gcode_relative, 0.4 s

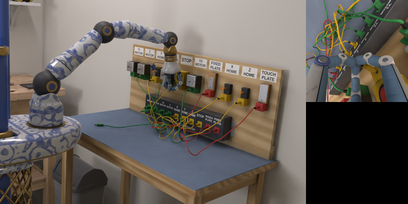R 668 -128 210, 17 0 -99, 98 3 17, 1, tips 0 -11 132, 7 0 135, -7 0 135. Base. Camera -685 -1463 582, 66 72 -23, 74 -66 7

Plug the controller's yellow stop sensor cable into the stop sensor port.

G91 G1 X4.9 Y-0.4 Z0.4 A0.3 B-0.9 C1.0 S0.0
